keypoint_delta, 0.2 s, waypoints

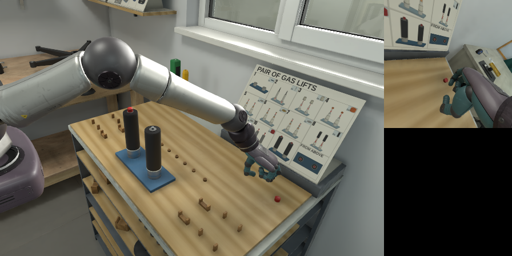R 237 547 612, -2 100 0, 98 2 -18, 15, tips 17 26 106, 17 68 107, 7 44 74, -10 41 66, -21 39 60. Base. Camera 629, 2 52 85, 100 -5 0

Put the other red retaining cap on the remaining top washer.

R553528479502501501502500500t500500500i500500500m500499499r500500499l500500500 B500500500
